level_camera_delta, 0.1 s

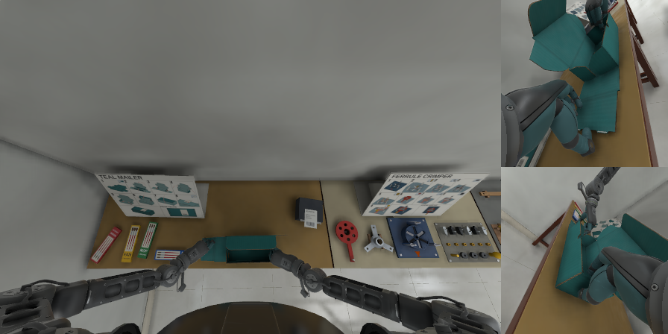R 113 900 -87, -14 93 35, -95 -23 23, 1, tips 12 33 124, 17 51 123, 6 46 60, -10 43 56. L -227 932 -63, 2 97 24, -82 15 -55, 28, tips 14 -16 108, 16 -75 108, 6 -43 75, -10 -40 66. Base. Head 0 69. Camera 1695, 0 93 36, 100 0 0

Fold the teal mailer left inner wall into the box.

R501515497500500499499t505523491i503487494m500499504r500500500 L512486498501501491486t507495498i500500500m500500500r500500500 B500500500
